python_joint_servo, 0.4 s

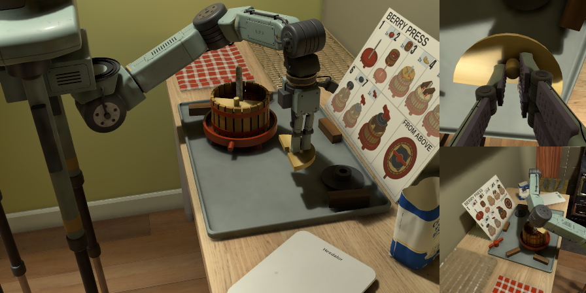R joints -12 115 79 87 -114 -100 98, 647 -306 132, 0 -1 -100, 5 -100 1, 13. Torso joints 602. Base. Camera 246 -1202 772, 20 81 -56, 96 -26 -4
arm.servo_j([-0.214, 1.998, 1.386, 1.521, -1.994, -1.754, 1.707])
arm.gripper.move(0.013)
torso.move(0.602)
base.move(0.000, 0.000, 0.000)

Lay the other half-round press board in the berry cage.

arm.servo_j([-0.468, 2.065, 1.289, 1.574, -2.084, -1.820, 1.512])
arm.gripper.move(0.007)
